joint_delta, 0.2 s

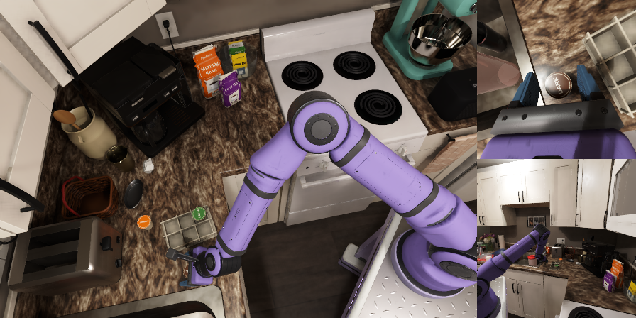R joints -1 55 47 111 -129 33 -74, 795 335 53, 54 38 -75, 58 -81 1, 66. Camera 523 328 950, 35 -37 -86, -82 -57 -8

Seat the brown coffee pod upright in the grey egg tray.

R500505499499493502503500
